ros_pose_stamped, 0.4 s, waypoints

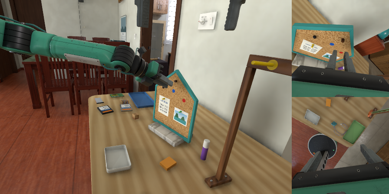R 373 -431 468, 0 0 -100, 0 -100 0, 110. L 735 -280 262, 66 -57 -48, -32 -80 50, 20. Camera 144 -509 446, 81 45 -37, 50 -86 5
right_pose: {position: {x: 0.3730, y: -0.4308, z: 0.4679}, orientation: {x: -1.000, y: 0.000, z: 0.001, w: 0.001}}
right_gripper: {position: 0.1100}
left_pose: {position: {x: 0.7348, y: -0.2796, z: 0.2618}, orientation: {x: 0.860, y: -0.043, z: 0.401, w: 0.313}}
left_gripper: {position: 0.0197}

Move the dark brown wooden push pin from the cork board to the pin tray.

right_pose: {position: {x: 0.3731, y: -0.4308, z: 0.4678}, orientation: {x: -1.000, y: 0.000, z: 0.000, w: 0.000}}
left_pose: {position: {x: 0.7712, y: -0.2940, z: 0.2669}, orientation: {x: 0.860, y: -0.039, z: 0.402, w: 0.311}}
